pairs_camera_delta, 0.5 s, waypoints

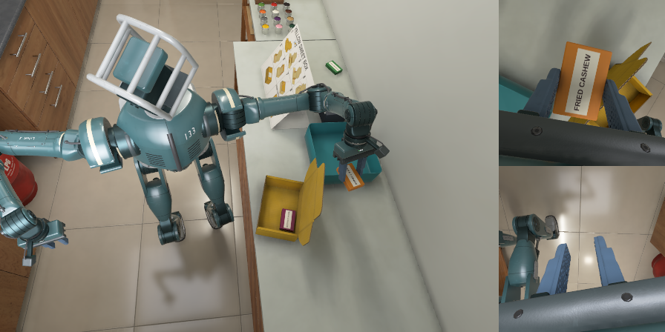R -621 251 967, -6 48 87, -93 28 -22, 30. L 309 25 905, 10 77 63, -93 30 -21, 51. Base. Camera 1142, 6 -49 -87

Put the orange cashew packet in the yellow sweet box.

R: position x=+0 y=+0 z=+0 | L: position x=-119 y=+14 z=+3 rotation rx=+0.5 ry=+9.2 rz=+16.9 grip=-3 | base forward=+0 left=+0 turn_left=+0.0
